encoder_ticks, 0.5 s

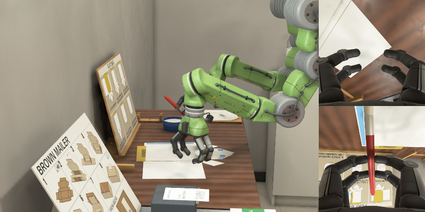R joints -33 -35 48 98 7 -82 -44, 484 -13 123, 69 13 -71, -19 98 0, 8, tips 18 -13 130, 18 11 130, -18 11 130, -18 -12 130. L joints 16 -12 32 96 123 148 66, 425 285 51, 5 -4 -100, -78 63 -7, 44, tips 18 30 130, 18 -30 130, -18 -30 130, -18 29 130. Torso joints 730. Base. Camera 359 1881 617, 10 -97 -24, -99 -10 0
1668,1646,2599,3167,2124,1112,1545,8,18,-13,130,18,11,130,-18,11,130,-18,-12,130,2233,1906,2407,3143,3447,3734,2798,44,18,30,130,18,-30,130,-18,-30,130,-18,29,130,730,0,0,2048

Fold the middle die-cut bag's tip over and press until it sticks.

1548,1658,2598,3148,2104,1107,1579,0,18,-4,125,18,-4,121,-18,-4,121,-18,5,121,2233,1906,2406,3142,3448,3733,2798,44,18,30,130,18,-30,130,-18,-29,131,-18,29,131,730,0,0,2048
